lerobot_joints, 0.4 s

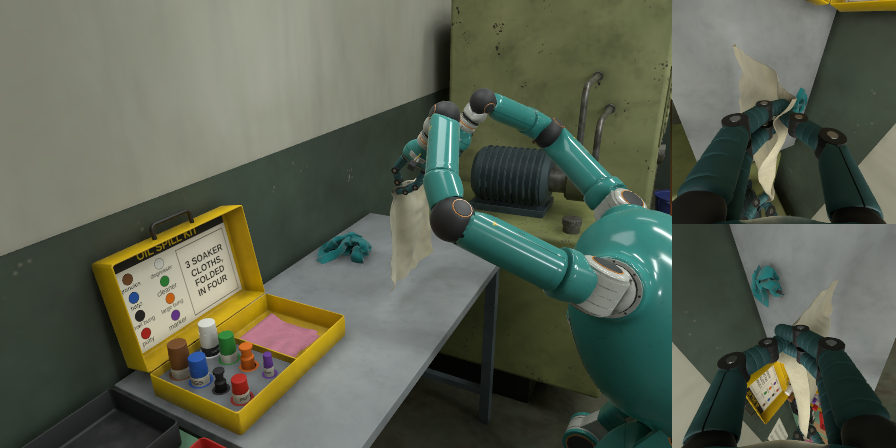R joints 145 64 -74 89 94 -92 -114, 582 -126 1207, 56 8 -82, -82 15 -55, 0, tips 0 -2 143, 12 -2 144, -12 4 147. L joints 136 56 -57 85 86 -103 -116, 584 104 1210, 54 -8 -84, 84 11 53, 0, tips 0 3 146, 12 -2 146, -12 -3 147. Torso joints 385. Base. Camera 0 1317 1643, 51 -78 -37, -85 -53 -6
{"right_j1.pos": 145.3, "right_j2.pos": 64.1, "right_j3.pos": -74.2, "right_j4.pos": 89.5, "right_j5.pos": 94.1, "right_j6.pos": -91.6, "right_j7.pos": -113.8, "right_grip.pos": 0, "right_thumb_x.pos": 0.0, "right_thumb_y.pos": -2.4, "right_thumb_z.pos": 143.0, "right_index_x.pos": 11.5, "right_index_y.pos": -1.7, "right_index_z.pos": 143.9, "right_middle_x.pos": -11.5, "right_middle_y.pos": 3.9, "right_middle_z.pos": 146.9, "left_j1.pos": 136.2, "left_j2.pos": 56.1, "left_j3.pos": -57.3, "left_j4.pos": 84.9, "left_j5.pos": 85.5, "left_j6.pos": -102.6, "left_j7.pos": -115.5, "left_grip.pos": 0, "left_thumb_x.pos": 0.0, "left_thumb_y.pos": 2.5, "left_thumb_z.pos": 145.5, "left_index_x.pos": 11.5, "left_index_y.pos": -2.4, "left_index_z.pos": 146.5, "left_middle_x.pos": -11.5, "left_middle_y.pos": -2.6, "left_middle_z.pos": 146.8, "t1.pos": 385.1, "forward.pos": 0.0, "left.pos": 0.0, "turn_left.pos": 0.0}

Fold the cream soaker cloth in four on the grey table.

{"right_j1.pos": 144.8, "right_j2.pos": 64.1, "right_j3.pos": -74.6, "right_j4.pos": 87.8, "right_j5.pos": 93.2, "right_j6.pos": -91.2, "right_j7.pos": -119.7, "right_grip.pos": 0, "right_thumb_x.pos": 0.0, "right_thumb_y.pos": 24.0, "right_thumb_z.pos": 124.2, "right_index_x.pos": 11.5, "right_index_y.pos": -19.8, "right_index_z.pos": 132.8, "right_middle_x.pos": -11.5, "right_middle_y.pos": -23.2, "right_middle_z.pos": 130.7, "left_j1.pos": 139.3, "left_j2.pos": 56.8, "left_j3.pos": -60.8, "left_j4.pos": 88.4, "left_j5.pos": 88.9, "left_j6.pos": -102.4, "left_j7.pos": -103.9, "left_grip.pos": 0, "left_thumb_x.pos": 0.0, "left_thumb_y.pos": -29.6, "left_thumb_z.pos": 121.9, "left_index_x.pos": 11.5, "left_index_y.pos": 23.4, "left_index_z.pos": 130.3, "left_middle_x.pos": -11.5, "left_middle_y.pos": 23.7, "left_middle_z.pos": 130.7, "t1.pos": 384.8, "forward.pos": 0.0, "left.pos": 0.0, "turn_left.pos": 0.0}
